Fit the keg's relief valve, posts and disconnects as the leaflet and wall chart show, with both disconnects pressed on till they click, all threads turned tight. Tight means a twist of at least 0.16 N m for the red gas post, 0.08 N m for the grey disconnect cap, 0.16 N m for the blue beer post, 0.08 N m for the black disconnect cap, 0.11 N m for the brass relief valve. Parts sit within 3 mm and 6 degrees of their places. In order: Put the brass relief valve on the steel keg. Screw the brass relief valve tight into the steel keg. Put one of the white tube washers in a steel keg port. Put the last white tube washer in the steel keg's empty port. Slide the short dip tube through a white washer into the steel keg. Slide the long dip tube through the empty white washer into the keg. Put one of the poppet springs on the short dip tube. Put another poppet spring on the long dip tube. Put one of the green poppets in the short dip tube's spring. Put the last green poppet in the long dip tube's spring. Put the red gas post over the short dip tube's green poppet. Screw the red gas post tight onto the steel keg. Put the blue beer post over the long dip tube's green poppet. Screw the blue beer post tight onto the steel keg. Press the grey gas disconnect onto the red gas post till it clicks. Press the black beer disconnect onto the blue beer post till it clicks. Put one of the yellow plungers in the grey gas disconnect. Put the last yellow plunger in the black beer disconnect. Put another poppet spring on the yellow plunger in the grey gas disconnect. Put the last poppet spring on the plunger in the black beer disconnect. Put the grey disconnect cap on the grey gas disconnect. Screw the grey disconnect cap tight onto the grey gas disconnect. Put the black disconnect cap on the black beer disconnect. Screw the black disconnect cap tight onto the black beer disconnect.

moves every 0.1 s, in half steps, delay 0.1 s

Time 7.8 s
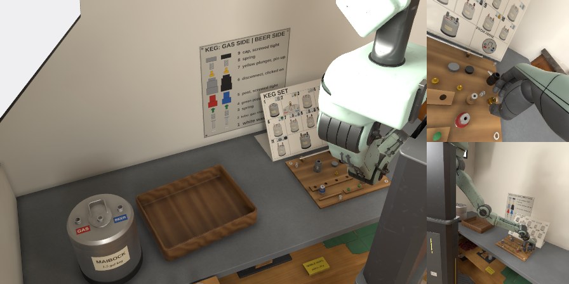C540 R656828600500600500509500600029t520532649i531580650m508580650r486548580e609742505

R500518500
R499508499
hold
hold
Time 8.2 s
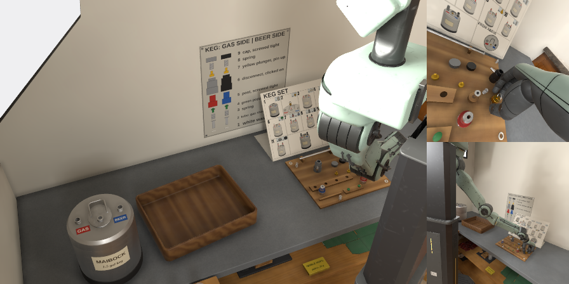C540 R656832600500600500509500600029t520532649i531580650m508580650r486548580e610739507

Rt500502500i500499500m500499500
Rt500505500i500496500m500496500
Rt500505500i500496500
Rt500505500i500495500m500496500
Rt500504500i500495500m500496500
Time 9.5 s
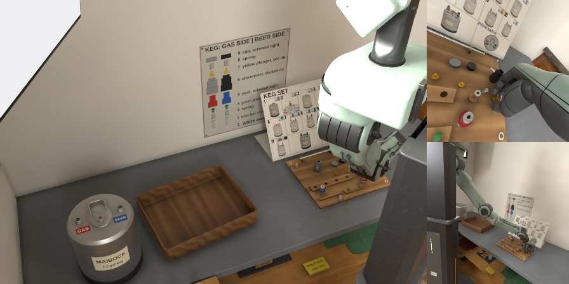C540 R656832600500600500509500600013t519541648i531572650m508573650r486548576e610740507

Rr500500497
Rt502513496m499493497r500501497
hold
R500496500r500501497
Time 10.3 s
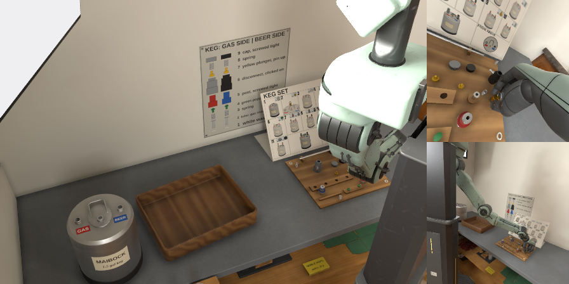C540 R656827600500600500509500600012t520541648i531572650m508572650r486550569e607743504

R448462477500486500500r500501499
R432468471499482501500
R419474465499478501500
R409478461499476501500
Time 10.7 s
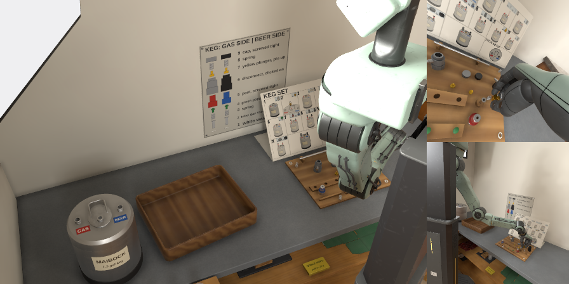C540 R644818595501600500498500600012t520541648i531572650m508573650r486551568e597752494

R403478458499474501500
R403478458499474501500
R403480458499474501500
R403478458499474501500
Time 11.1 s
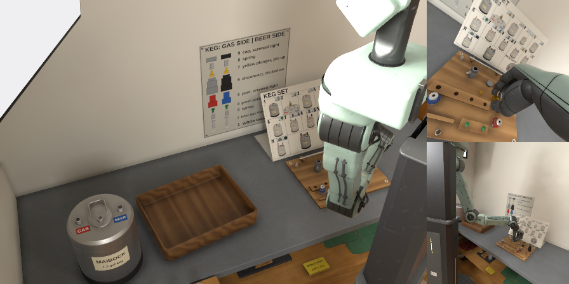C540 R625814587501600500481500598012t520541648i531572650m508573650r486551568e589757485

R402478460497474503500
R403478458497474503500
R403478458500476503500
R404478460500476503500
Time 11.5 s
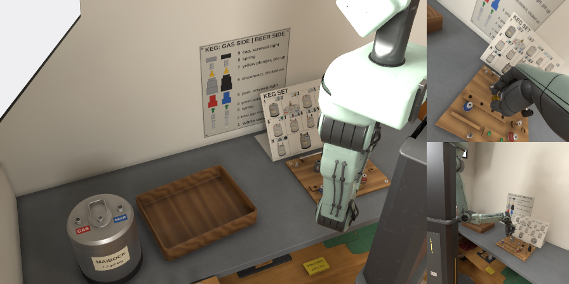C540 R604809577501600500463501593012t520541648i531572650m508573650r486551568e580761475

R403480458497474503500
R402478460497474503500
R402478460499474501500
R403478458499474501500
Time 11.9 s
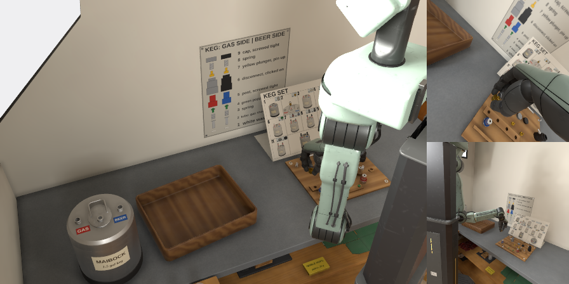C540 R582803568501600500446500584012t520541648i531572650m508573650r486551568e574763466

R403478458499474501500
R403478458500474503500
R404478460499476504500
R403478458497474503500
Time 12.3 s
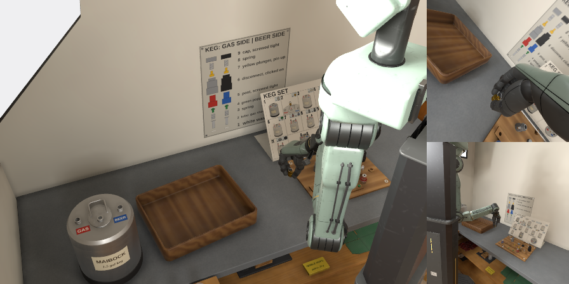C540 R561798559502600501431500572012t520541648i531572650m508573650r486551568e570763459

R402478460499474501500
R402478460499474501500
R403478458499474504500
R403478458499476504500
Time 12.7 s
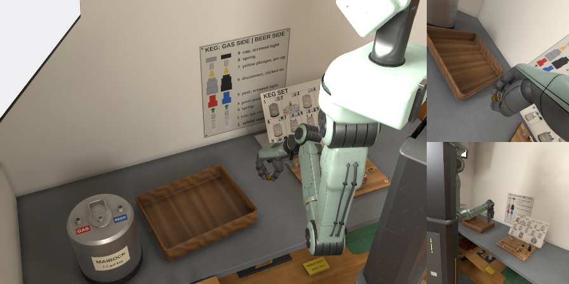C540 R540793550502600500418501558012t520541648i531572650m508573650r486551568e570763455

R403478458499476501500
R402476460499474501500
R402478460499474504500
R404478460499474504500
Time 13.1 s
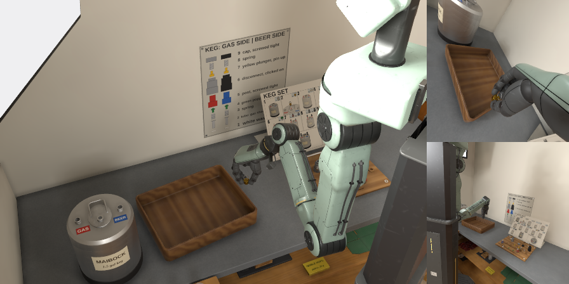C540 R515787540502600500408501539012t520541648i531572650m508573650r486551568e569763458

R403476458499474501500
R402476460499476501500
R402476460497474503500
R402478460497474503500
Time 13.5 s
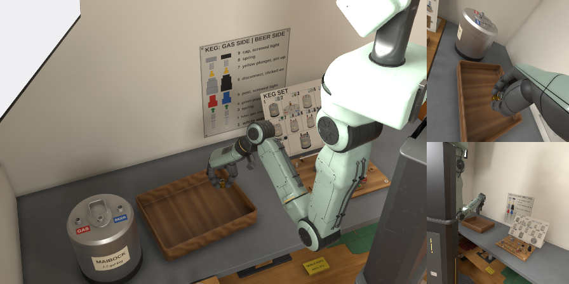C540 R497783532502600501403501523012t520541648i531572650m508573650r486551568e566763463

R402478460500474503500
R401476457500474503500
R401476457497476503500t501512496i498492497m500494497
R401476457497476503500
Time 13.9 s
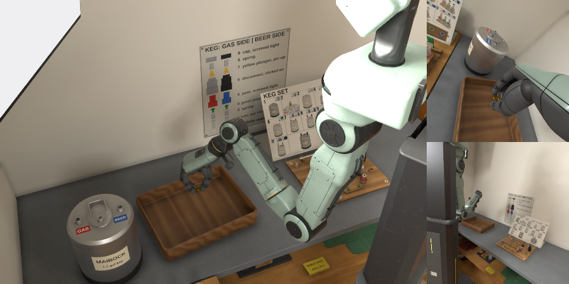C540 R473777521501600501400501502012t520541648i531572650m508573650r486551568e553760472

R402476460499474501500
R402476460499474501500
R400476459499474501500
R401476457500474503500
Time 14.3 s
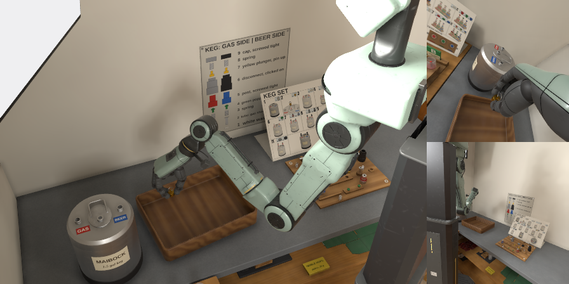C540 R451772512501600500402501483013t519540648i531572650m508572649r486551568e538755479

R403476458500476503500
R403476458499476501500
R403474458499476501500
R400474459499474504500
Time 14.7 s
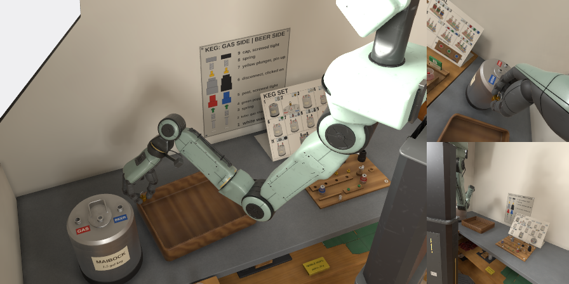C540 R433767504502600500406502467013t519540648i531572650m508572649r486551568e525749481

R400476459499474504500
R407478460499476501500
R416478462499478501500
R435488471500484503500
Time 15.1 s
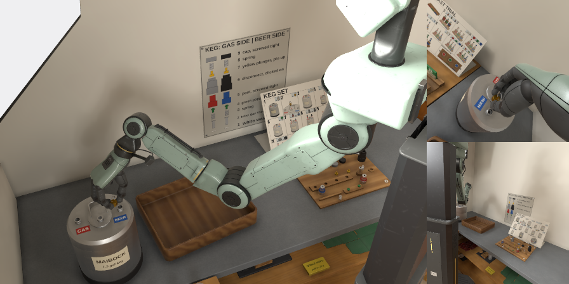C540 R409762494501600500415501447013t519540648i531572650m508572649r486551568e503734483

R465508485500492503500
R490518496
hold
hold
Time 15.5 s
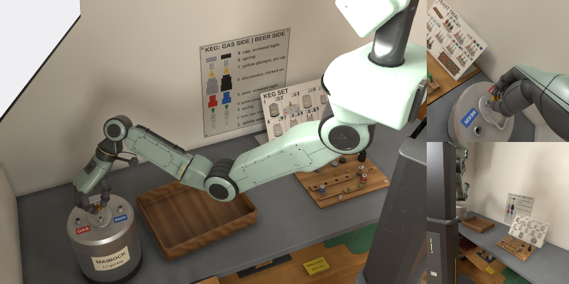C540 R403763491501600500418501443013t519540648i531572650m508572649r486551568e500731483

R500500500
hold
hold
hold
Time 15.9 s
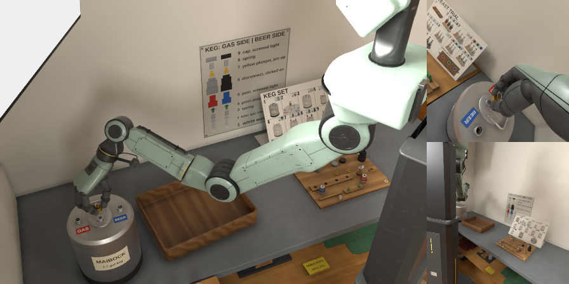C540 R403763491500600500418500443013t519540648i531572650m508572649r486551568e501731483

hold
R496518499
R494534497
R494534497
R496524499
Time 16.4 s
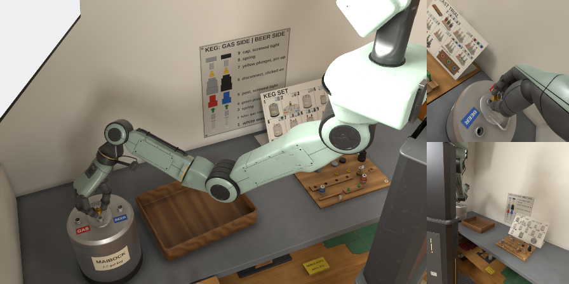C540 R402767491500600500418500443013t519540648i531572650m508572649r486551568e501732483

R500516500
R501510499
hold
R500508500
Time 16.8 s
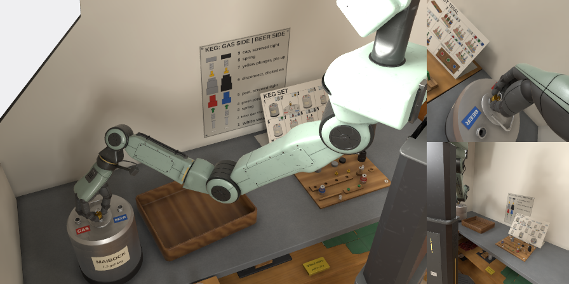C540 R401771491500600500418500443012t519540648i531571649m508572649r486551568e501732482

hold
Ri499494499
hold
hold
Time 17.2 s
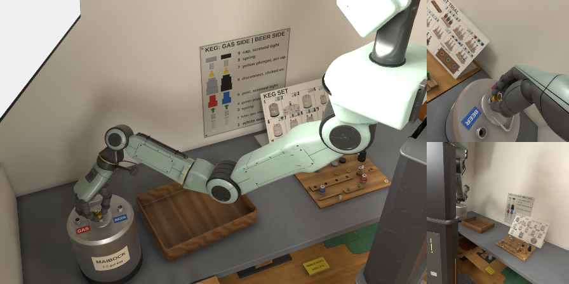C540 R401771491500600500418500443012t519540648i531571650m508571649r486551568e501732482

R503506500503500505500
R504502498505500510500
R504502498506500511500
R504504498506500511500
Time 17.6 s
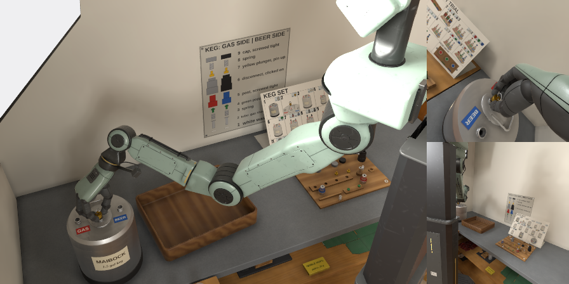C540 R402771491496600502418498443013t519540648i531571650m508572649r486551568e504735481

hold
R500504500
R500504500500500500500
R503504500
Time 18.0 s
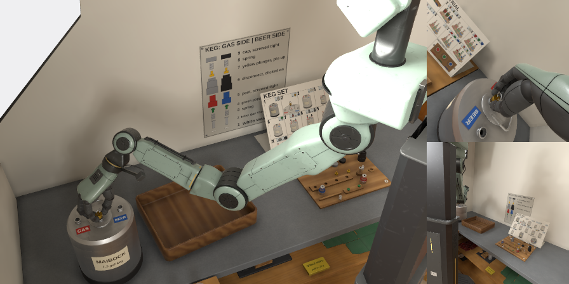C540 R402771491491599504418495443013t519540648i531571650m508572649r486551568e506737480

R504504498
R504504498
R500504500497500495500
R497502500495500490500t503514496i499494497
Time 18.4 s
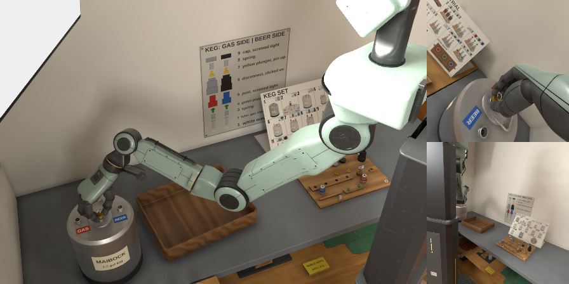C540 R403771491491600504418495443012t519540648i531571650m508572649r486551568e506737480

R496502502495500488500t502509498i499496498m500497499
R496500502495500488500t503510498i499495498
R497502500t502512497
R497502500499500499500
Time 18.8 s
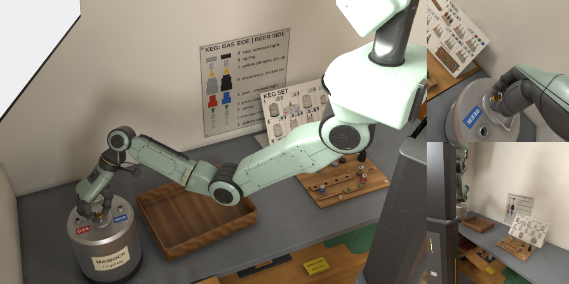C540 R402771491500600500418500443013t520540649i531571649m508572649r486551568e502733482

Rt502513496i499494498m499496499
Rt502514496
hold
hold
R499504499500532500500
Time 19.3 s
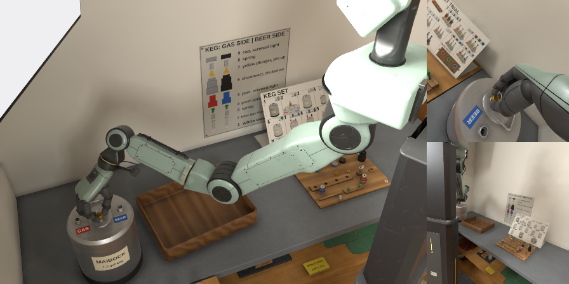C540 R402771491500600500418500443012t520540649i531571649m507572649r486551568e502733482

R499504499500562500500
R499502499500572500500
R496502499500574500500
R496502499501572501500
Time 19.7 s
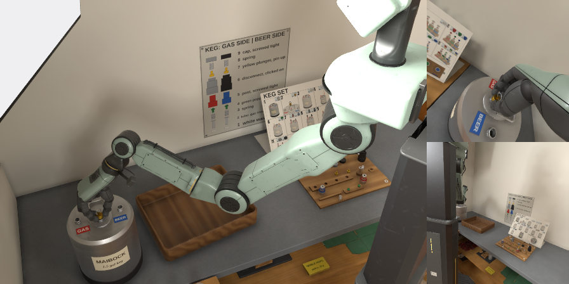C540 R402771491501600499401500483012t519540649i531571649m507571649r486551568e509741475

R497502500503570500500
R497502500503572500500
R497502500501572501500
R497502500501570501500
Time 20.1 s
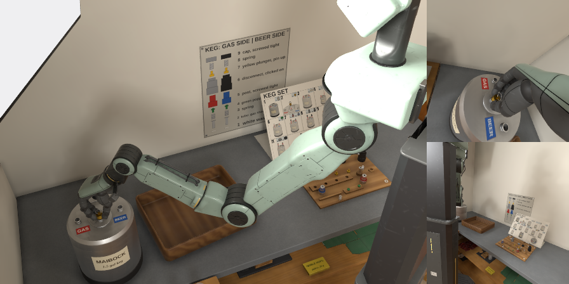C540 R402772491501600499405501531012t519540649i531571649m507571649r486551568e511743469

R496502502501572499500
R496502502501572499500
R499502501503574500500
R499502501503576500500
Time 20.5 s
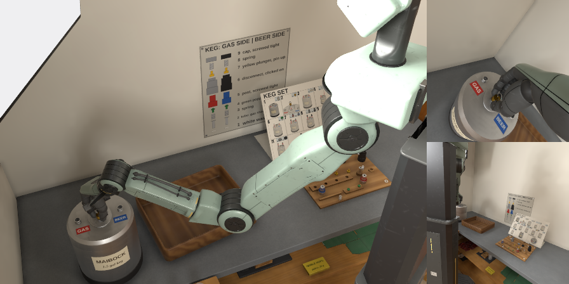C540 R402772490500600499435501576012t519540649i531571649m507571649r486551568e506741462

R497502503501574499500
R497502503501572499500
R497502503501568499500
R500502503501556499500
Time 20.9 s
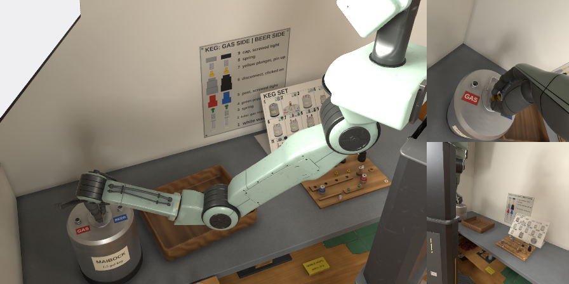C540 R402772490500600499485501599012t519540649i531571649m507572649r486551568e495730458

R500502503501544499500
R500502503500540500500
R500502503500538500500
R500502503500536500500t503510497i498495498
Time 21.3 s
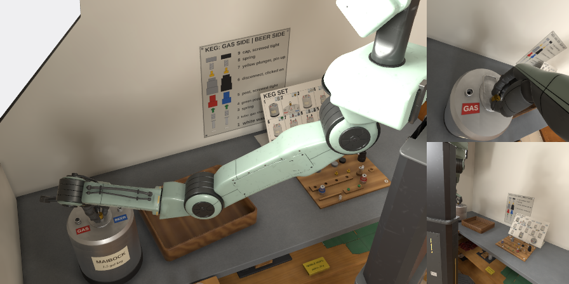C540 R402772490500600500523500597012t519540648i531571649m507572649r486551568e485718458

R500500503500526500500t501504499i499498499m500499499
R500500503500514500500t500499500i500501500m500501500
hold
R500500503500498500500i500501500m500501500
